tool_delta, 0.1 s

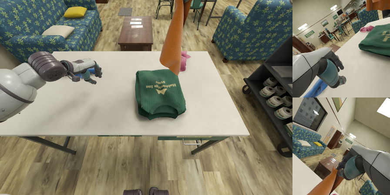R 141 123 531, -14 86 48, -22 -50 84, 0, tips 21 48 154, 31 64 155, 6 61 153. L -288 482 473, 7 98 17, -34 18 -93, 26, tips 21 -35 153, 30 -81 155, 6 -81 155. Base. Head 0 55. Camera 1423, 0 82 57, 100 0 0

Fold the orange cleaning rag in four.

R501500500500500500500t502519493i498486494m500497498 L499500500500500500501t500500500 B511532501 E500499
